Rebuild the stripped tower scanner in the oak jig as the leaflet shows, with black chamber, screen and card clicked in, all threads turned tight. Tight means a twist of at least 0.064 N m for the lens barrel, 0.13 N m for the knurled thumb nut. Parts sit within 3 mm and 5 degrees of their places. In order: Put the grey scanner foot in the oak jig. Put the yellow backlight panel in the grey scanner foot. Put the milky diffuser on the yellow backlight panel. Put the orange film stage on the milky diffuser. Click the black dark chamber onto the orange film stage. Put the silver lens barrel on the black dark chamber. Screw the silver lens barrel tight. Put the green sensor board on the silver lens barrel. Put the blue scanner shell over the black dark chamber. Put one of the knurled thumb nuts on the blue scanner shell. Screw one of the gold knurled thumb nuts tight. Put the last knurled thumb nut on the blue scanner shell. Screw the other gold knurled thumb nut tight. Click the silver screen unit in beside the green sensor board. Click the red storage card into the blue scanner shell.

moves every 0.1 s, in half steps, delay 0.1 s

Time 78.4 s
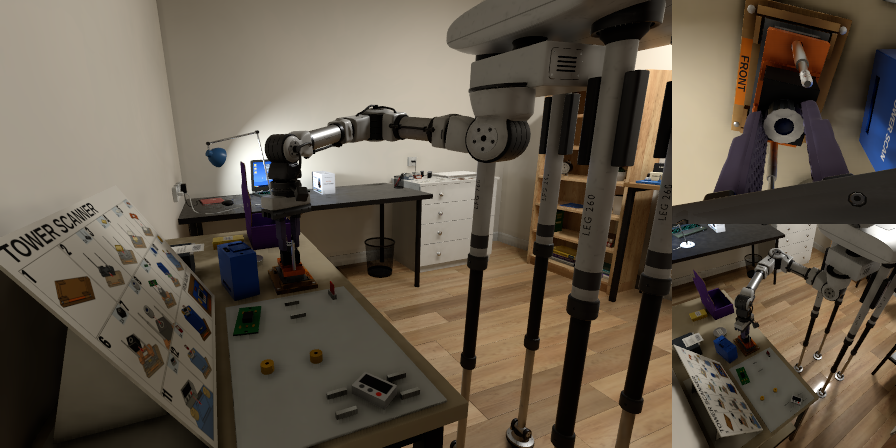C514 R470567450499600501417500445027e530494516

R500502500500604500500
R500502500500602500500
R500502500500594500500
R500502500500560500500
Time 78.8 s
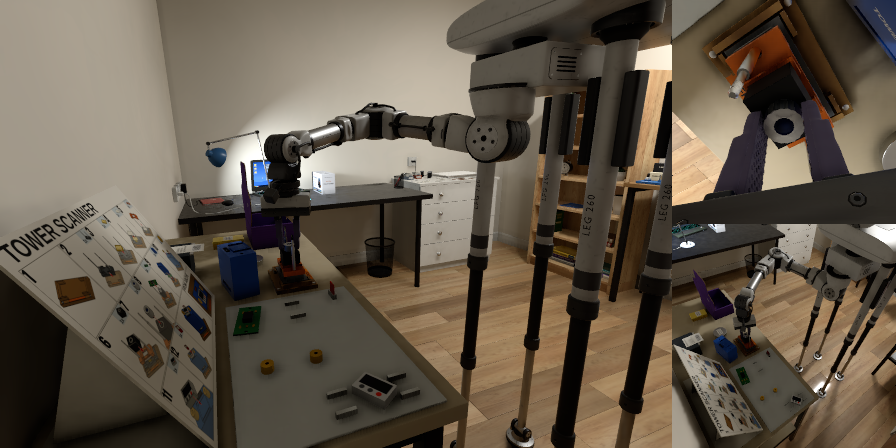C514 R470567450500600501402500518027e529492515

R500502500500522500500
hold
hold
R500502500500500500510
R500502500500500500509
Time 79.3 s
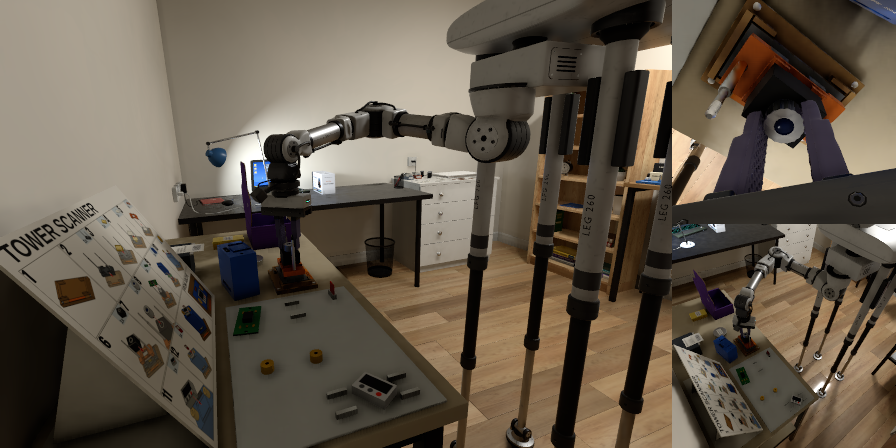C514 R470567450500600501406500535027e529492515

hold
hold
hold
hold
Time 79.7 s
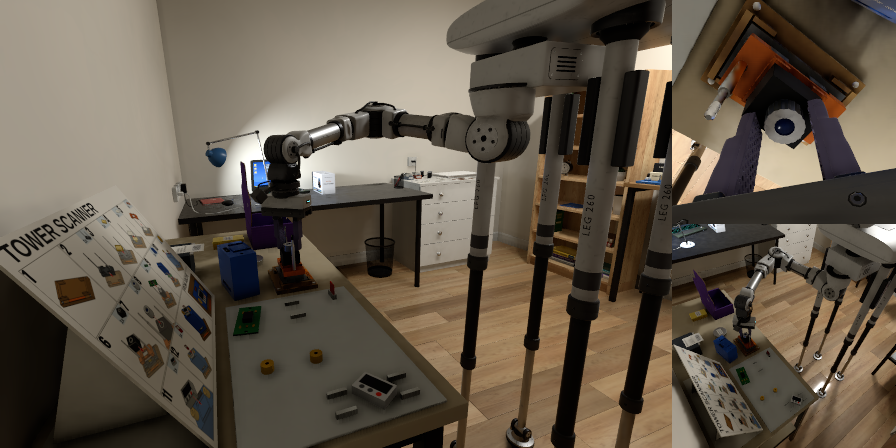C514 R470568450500600501407500536036e529492515

R500500500500476500500
R500500500500436500500e498514501
R500498500500408500500
R500498500500398500500
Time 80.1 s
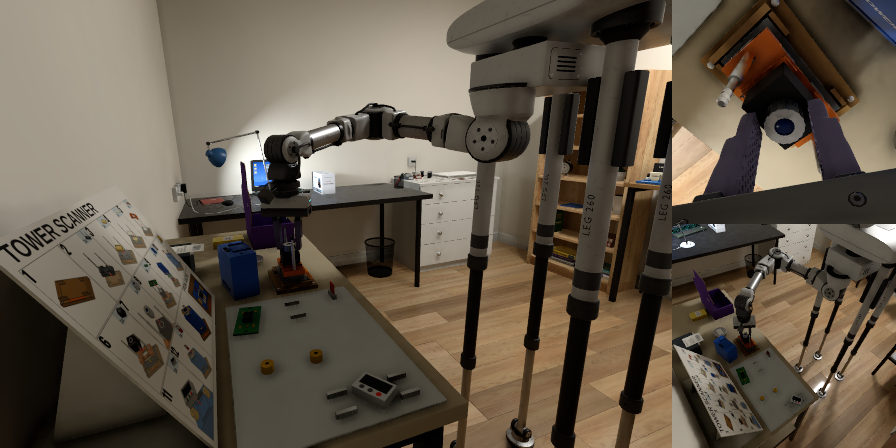C514 R470568450500600501400500505036e530493515

R500500500500398500500
R500500500500398500500
R500500500500396500500
R500500500500396500500
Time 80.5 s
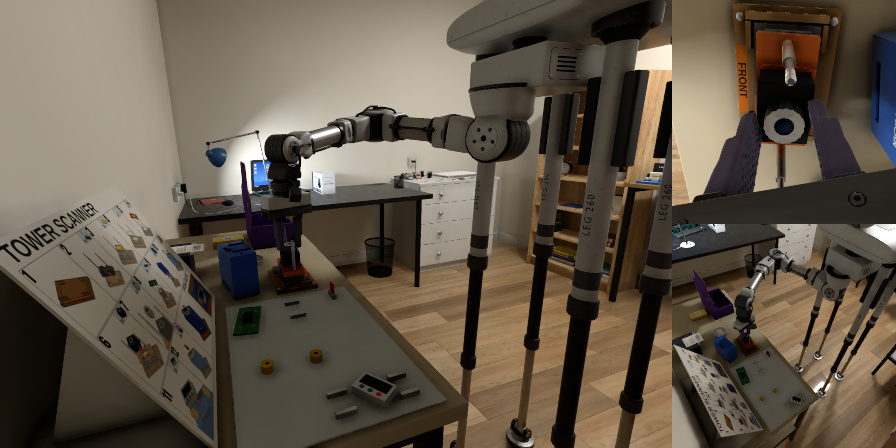C514 R470567450500600501424500434036e530495516

R500500500500398500500
R500500500500398500500
R500500500500398500500
R500500500500398500500
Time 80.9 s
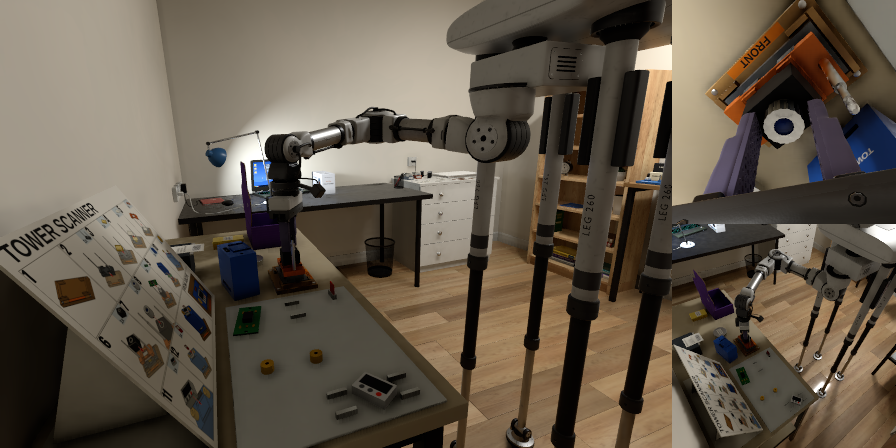C514 R470567450499600500491500400036e530496516

R501500502500398500500
R501500502500398500500
R500500500500398500500
R500500500500398500500
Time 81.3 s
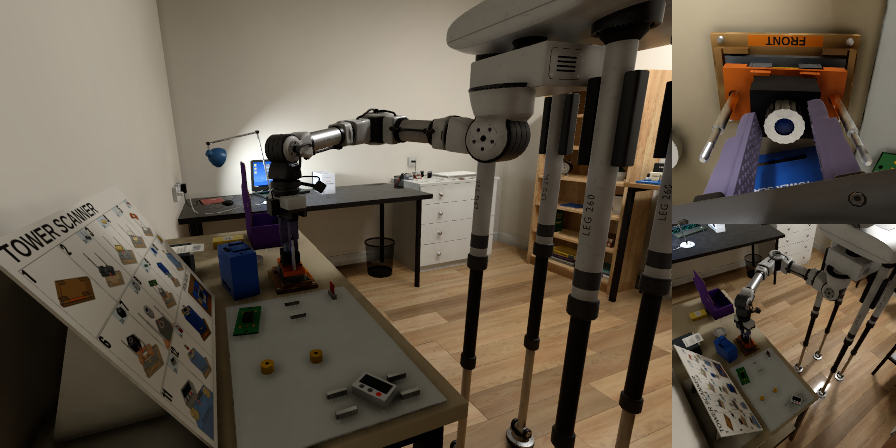C514 R470567450500600500563500422036e530497517

R500500500500396500500
R500500500500396500500
R498500501500398500500e501512502
R498500501500398500500
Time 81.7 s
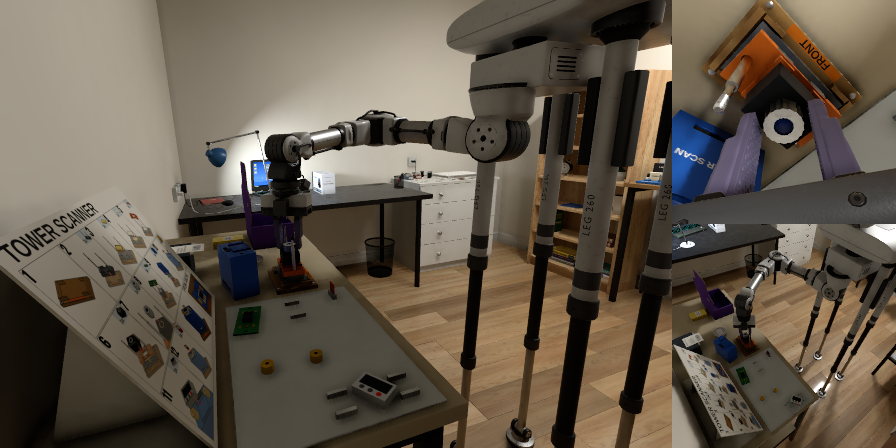C514 R470567450500600499600500497036e530499517

R500500500500398500500
R500500500500398500500
R500500500500398500500
R500500500500398500500
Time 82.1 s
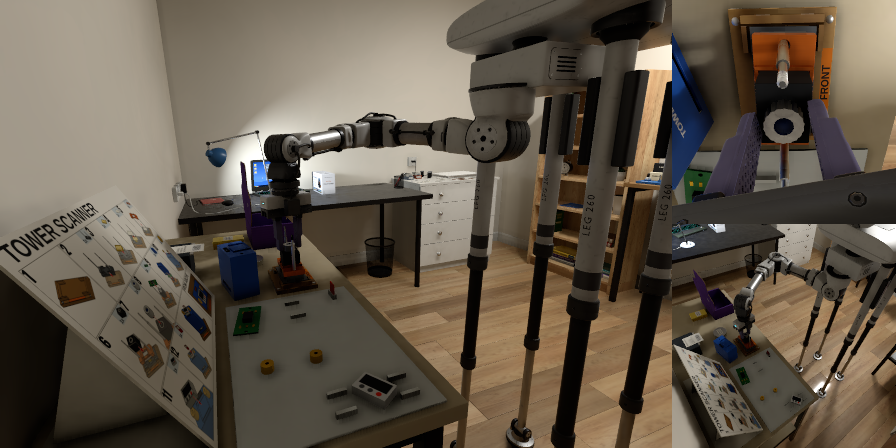C514 R470567450500600499580500560036e530500517

R500500500500420500500
R500500500500460500500
hold
hold
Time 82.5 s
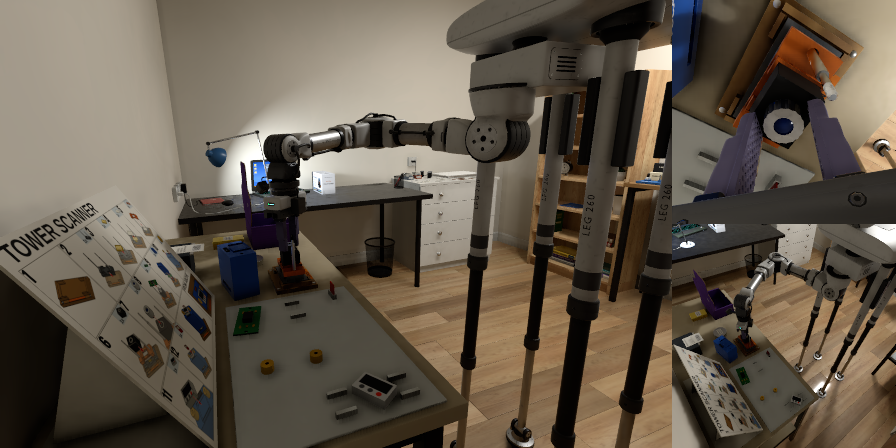C514 R470567450501600499545500589036e530500517

R500500500500500500495
hold
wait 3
R500500500500502500495
hold
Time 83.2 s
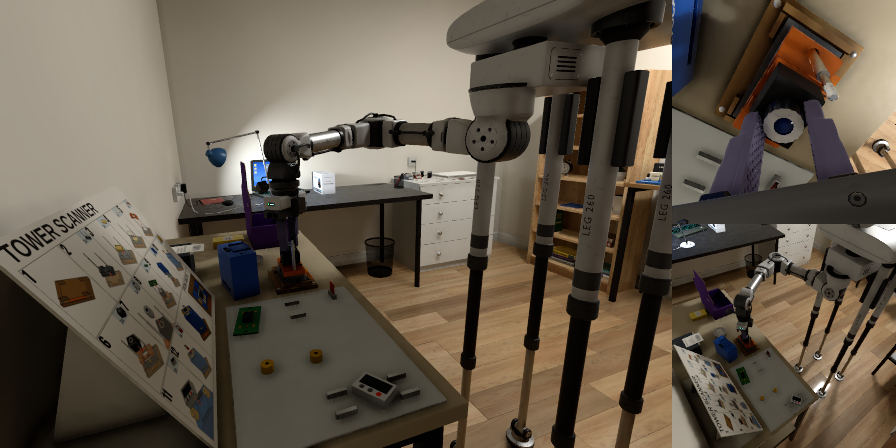C514 R470567450501600499545500589027e530500517

R500500500500500500495
hold
hold
R500500500500506500500
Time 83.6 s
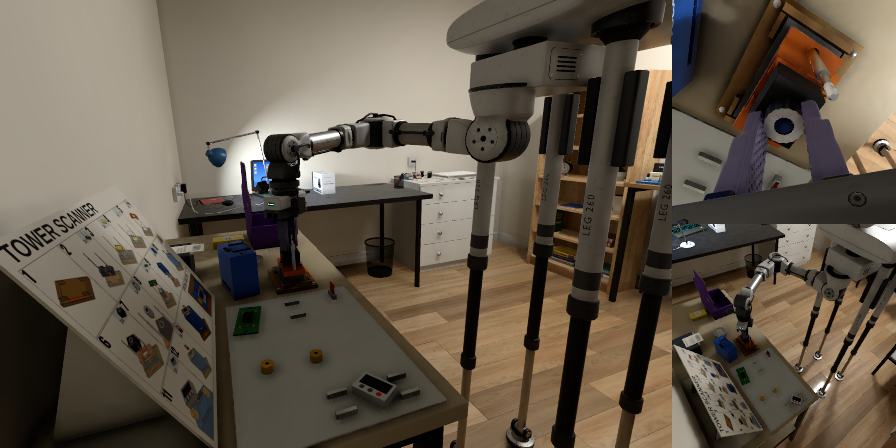C514 R470567450501600499545500589027e530500517

R500500500500542500500
R500500500500582500500
R500500500500600500500e500502500
R500500500500602500500
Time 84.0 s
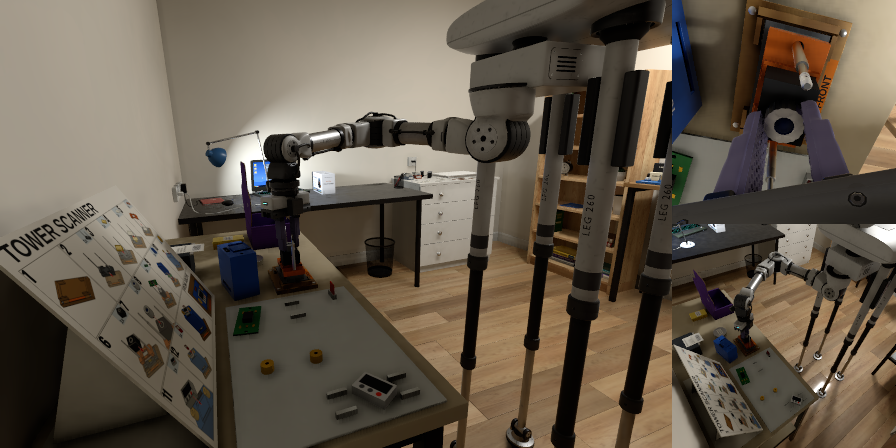C514 R470567450500600499577500564027e530499517

R500500500500602500500
R500500500500602500500
R500500500500602500500
R500500500498602501500
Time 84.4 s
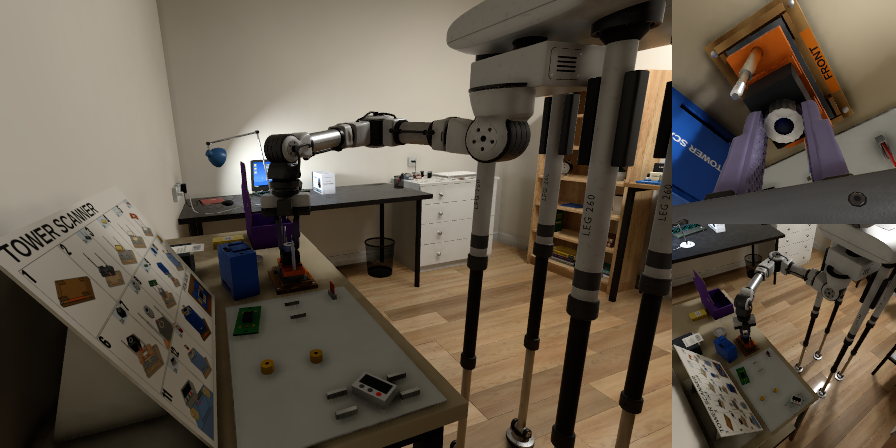C514 R470567450500600499599500484027e530498517

R500500500498602501500
R500500500500604500500e500500500
R500500500500604500500
R502500499500602500500
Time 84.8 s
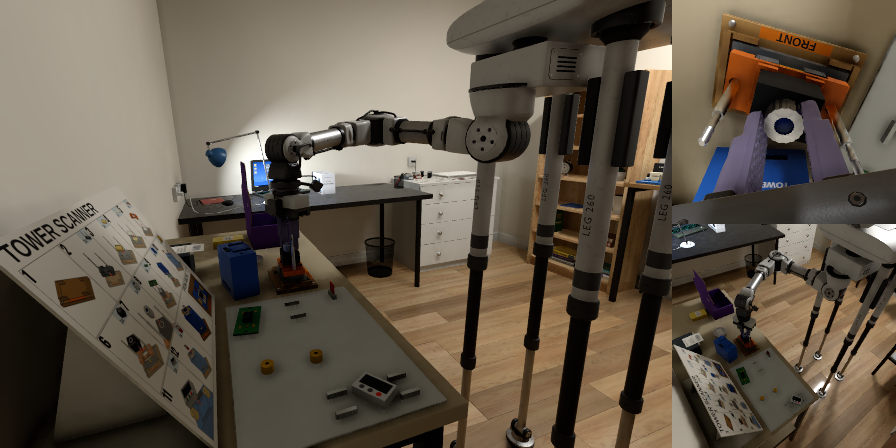C514 R470567450499600499567500426027e531498517

R502500499500602500500
R500500500500602500500
R500500500500602500500
R500500500500602500500e497496497
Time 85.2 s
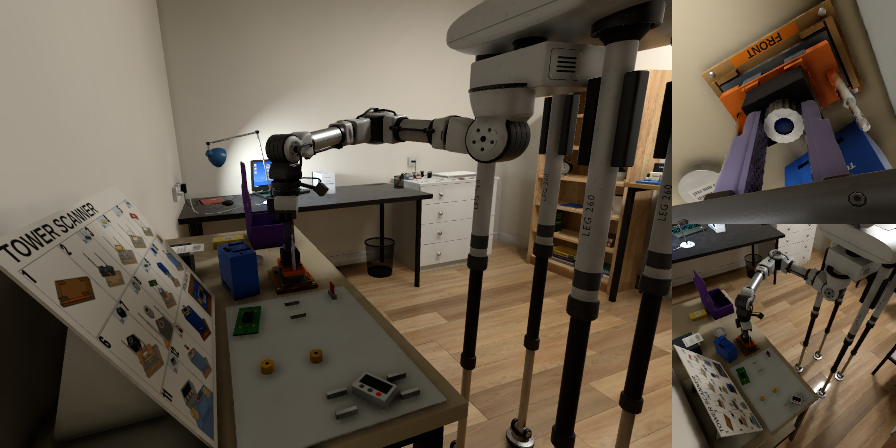C514 R470567450499600500488500401027e530496516

R499502498500604500500
R499502498500604500500
R499500498500602500500
R500500500500602500500
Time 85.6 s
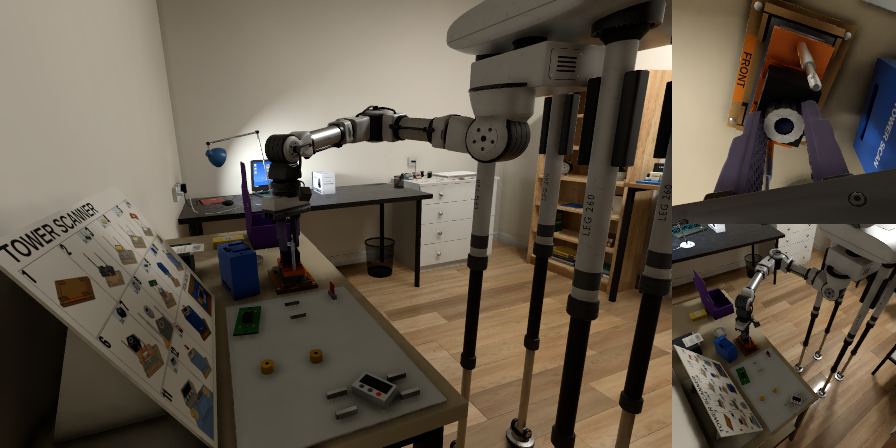C514 R470567450499600501428500430027e530495516

R500502500500602500500e500498500
R500502500500602500500
R500502500500602500500
R500500500500594500500
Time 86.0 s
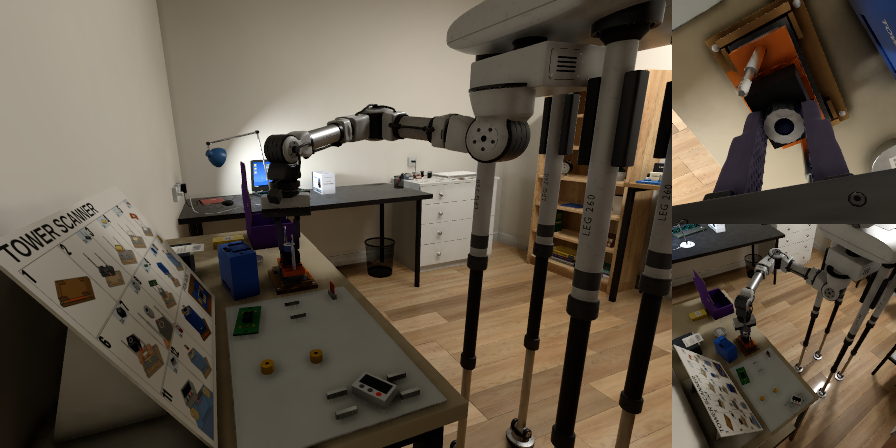C514 R470567450500600501400500508027e529493515

R500500500500560500500
R500500500500526500500
hold
hold
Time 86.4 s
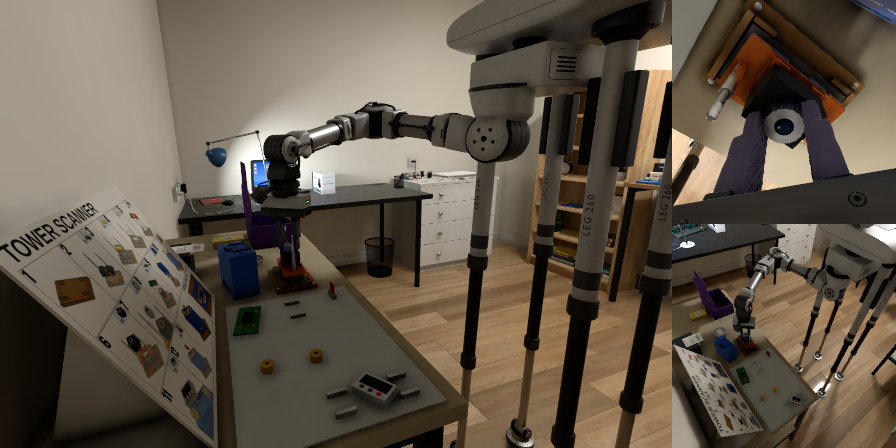C514 R470568450500600501406500535027e529492515

R500500500500500500531
hold
hold
hold
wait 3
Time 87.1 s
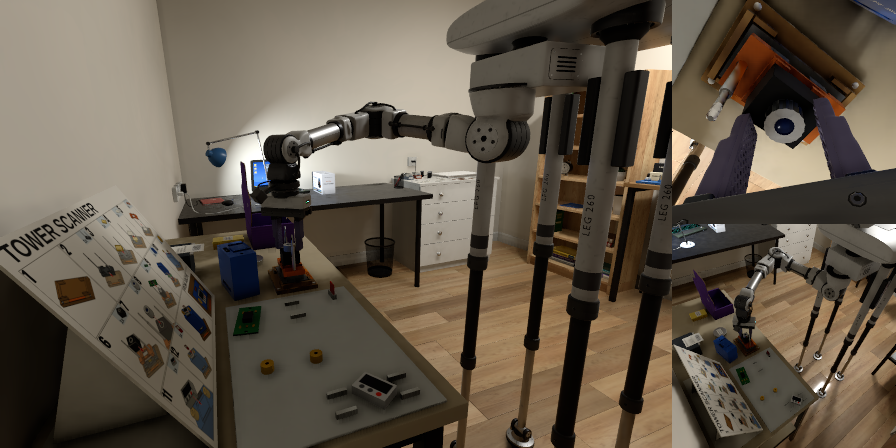C514 R470568450500600501406500535051e529492515

hold
R500496500
R500478500
R500456500
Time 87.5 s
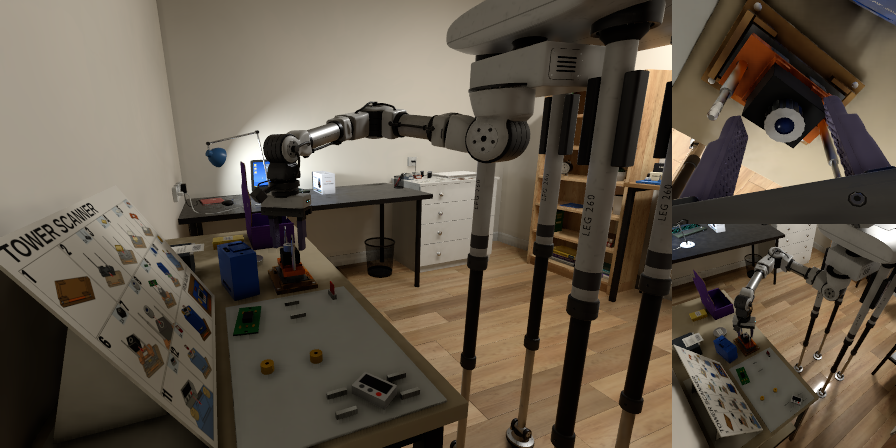C514 R470567450500600501406500535058e529492515

R499430496
R496418486500496500500e500468492
R487440458500486500500
R479478429499478498500
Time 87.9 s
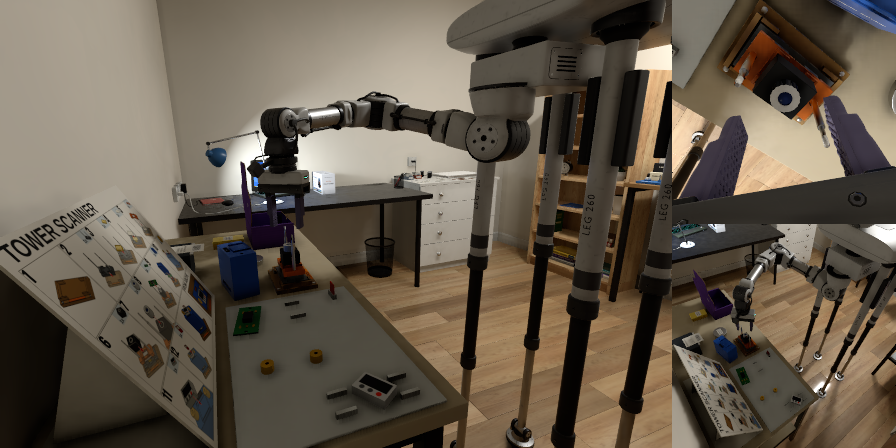C514 R469552448500600501406499533058e530486514

R473512414499474498500
R472532410500472500500
R472542410501472502500
R474542410500472500500
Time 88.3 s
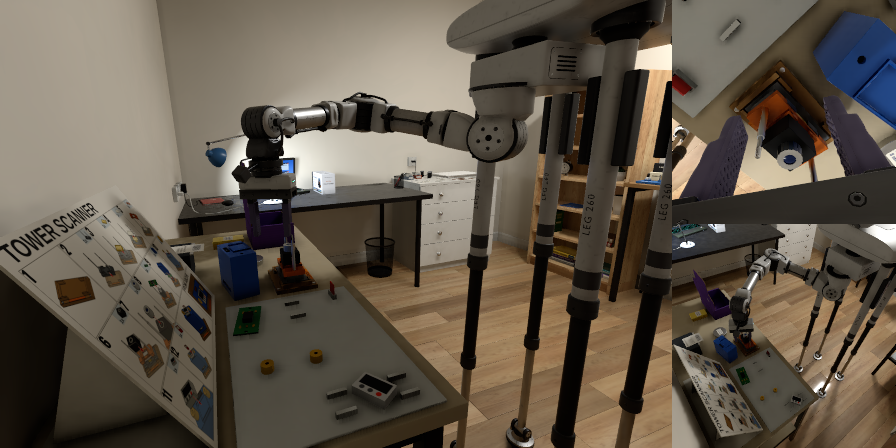C514 R463555430501600501401500513058e519487502

R474542410500472500500
R473544412499472502500
R476548424499476502500
R479552437500480500500
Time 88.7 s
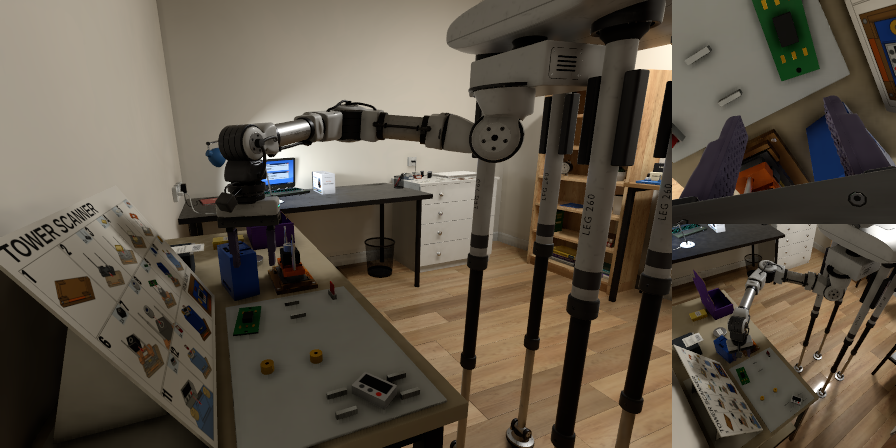C514 R457565410500600501400500493058e508494485

R488550462500488500500
R494540485
R499524498
R499508498
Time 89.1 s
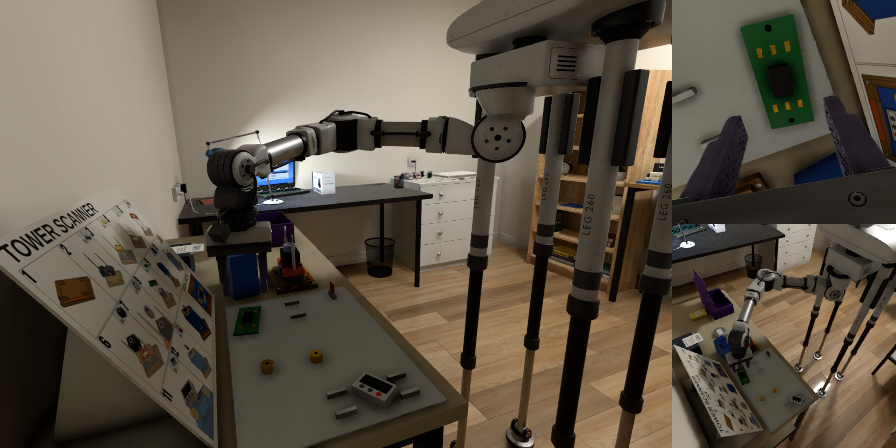C514 R455575404500600502401501485058e504500476

hold
R500500500
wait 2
R502512491
R502526485500498500500
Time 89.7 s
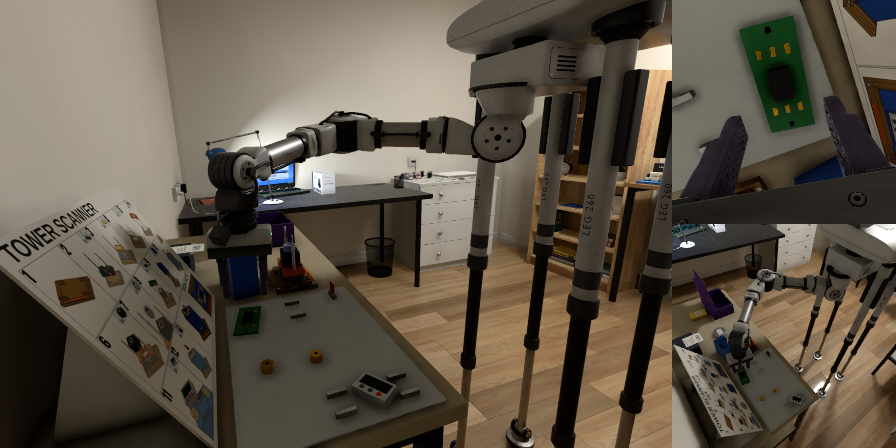C514 R455575403500600502401500485058e504500476

R502542485
R502548491
R501540496
R499528498
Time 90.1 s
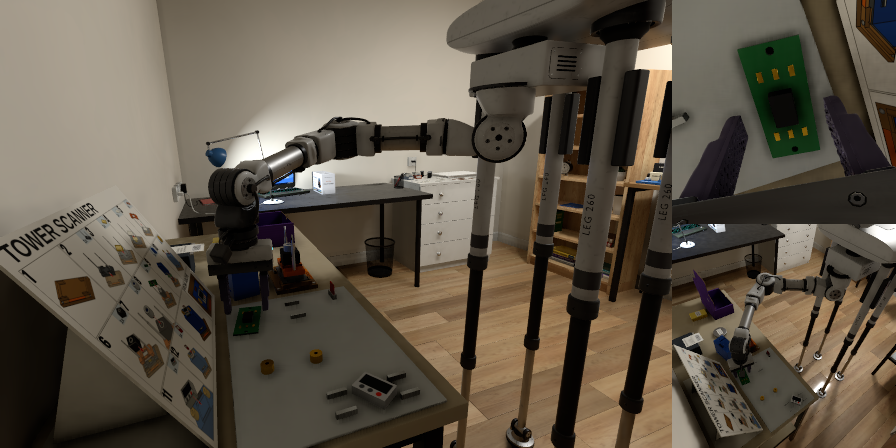C514 R455583401500600502401500485058e503504473

R500516500
R500506500
R500502500
hold
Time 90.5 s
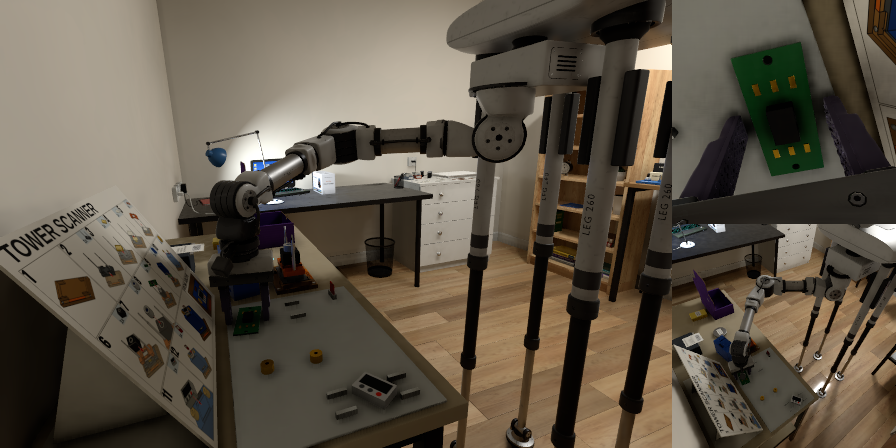C514 R455587401500600502401500484058e503507473

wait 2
R500498500500500500494
hold
R500500500
R500500500500500500494
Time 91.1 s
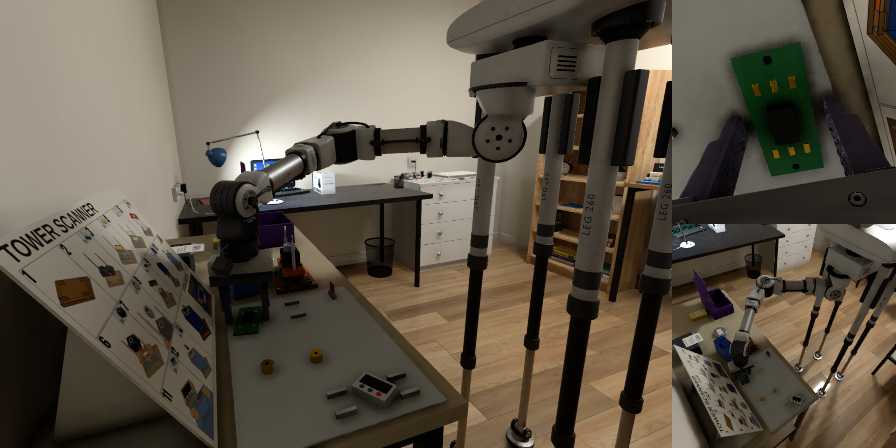C514 R455587401500600502401500484054e503507473

hold
R500500500500500500494
hold
R500500500500500500494
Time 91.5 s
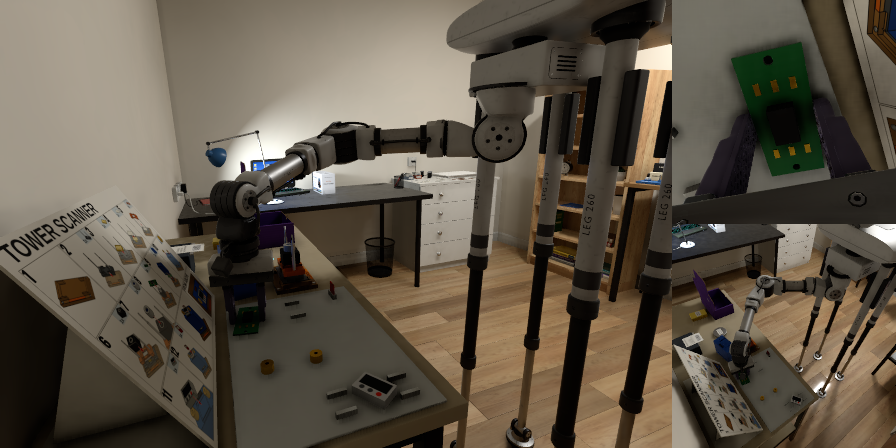C514 R455587401500600502401500484044e503507473

hold
R500500500500500500494
R501488502
R501468502
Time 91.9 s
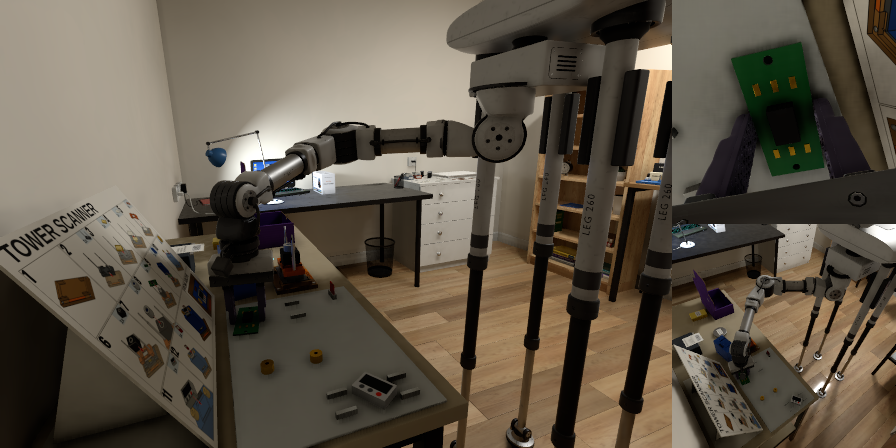C514 R455587401500600502401500484043e503507473

R502444508
R507422519500498500500e510466528
R511414534500496500500
R515418550499496498500
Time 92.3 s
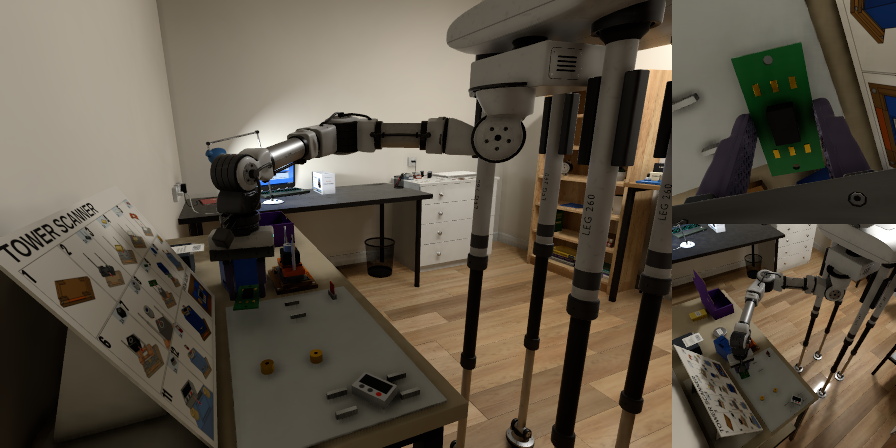C514 R457571405500600501401500483043e505499479

R517428566500494500500
R521440579500492500500
R525452587501492498500
R526460590501492498500
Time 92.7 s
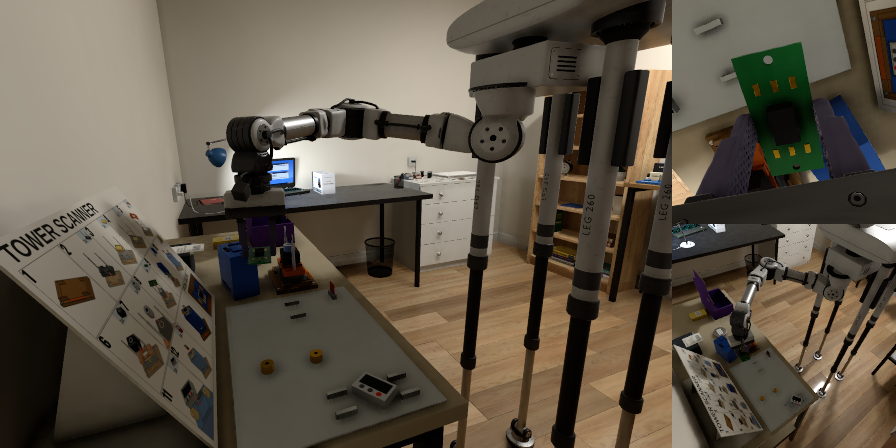C514 R460558418499600501402500479043e511492490

R525464593500490500500
R525466593500490500500
R526472590502492499500
R525482587502492499500
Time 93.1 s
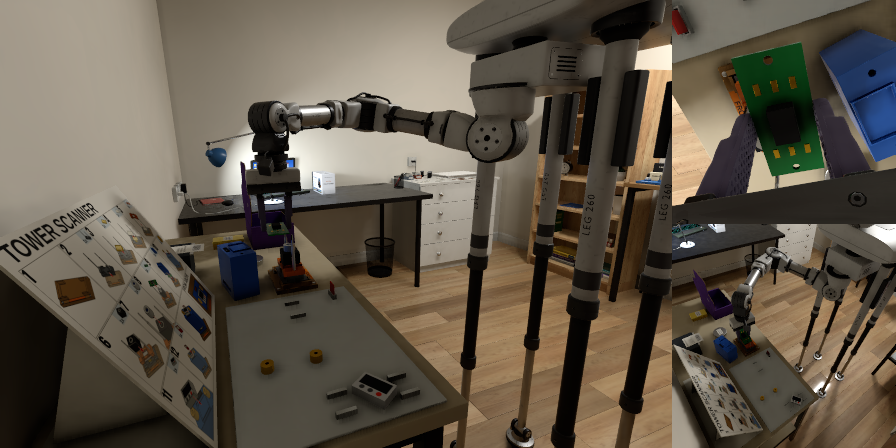C514 R466551438499600501404500472043e522487506

R517500566500494500500
R510522537499496498500
R504528514
R501516502
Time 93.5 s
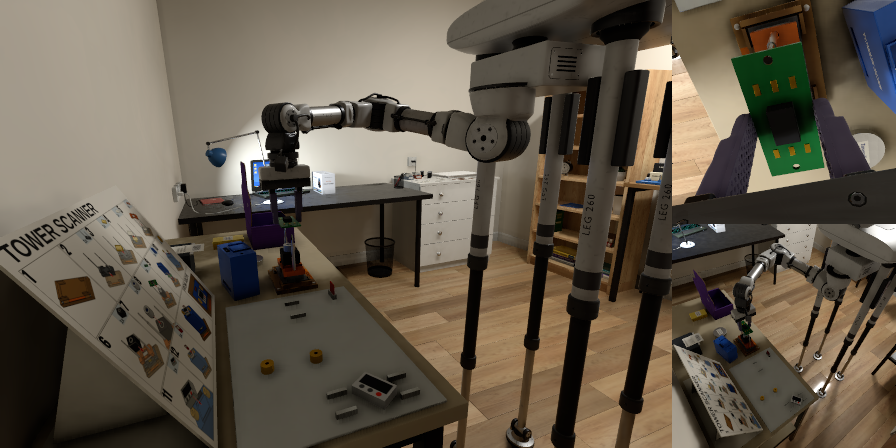C514 R470552450500600501405500468043e531487515

R500504500
hold
hold
hold
R500508500
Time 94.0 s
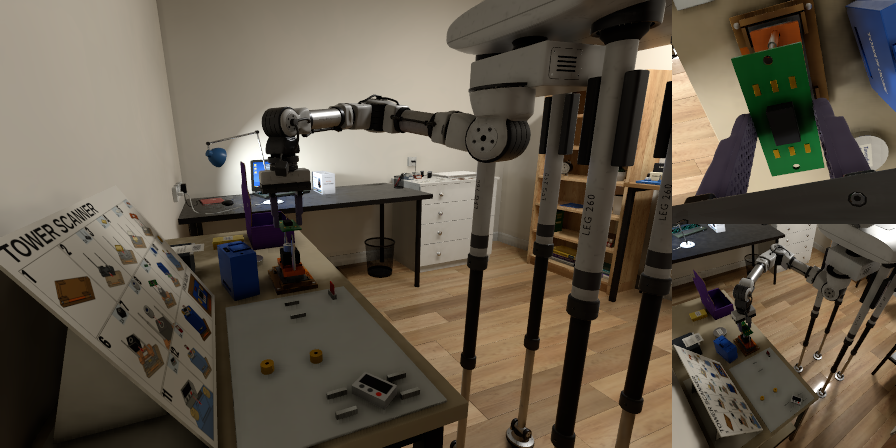C514 R470553450500600501405500468043e531488515

R500516500
R500518500
R500520500
R500526500
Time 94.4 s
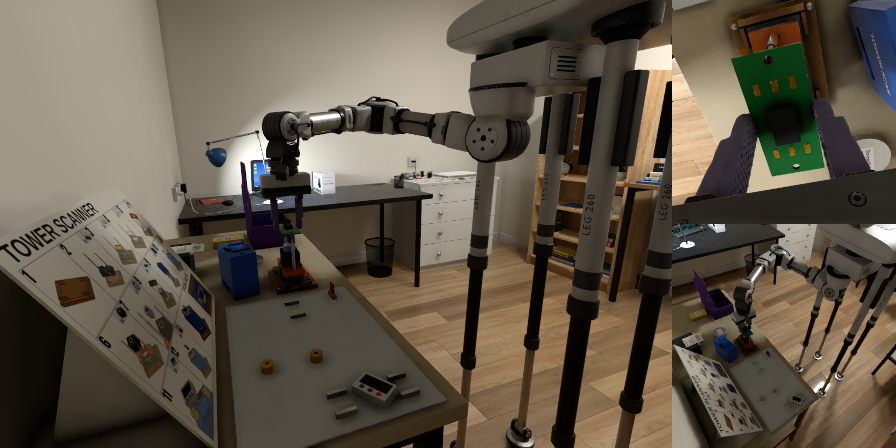C514 R470556450500600501405500468043e531490515

R500532500
R500528500
R500520500
R500510500
